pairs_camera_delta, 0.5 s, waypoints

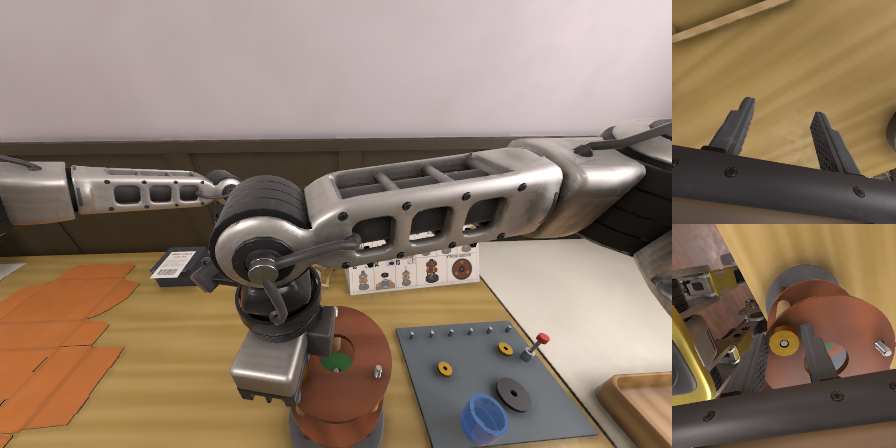R -48 178 269, 0 83 55, 13 -55 83, 34. L -219 104 555, 0 84 55, 74 37 -57, 58. Base. Camera 550, 0 -84 -54

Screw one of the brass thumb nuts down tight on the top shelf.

R: position x=+0 y=+0 z=+0 rotation rx=-0.1 ry=+13.6 rz=+8.9 grip=-13 | L: position x=+0 y=+0 z=+0
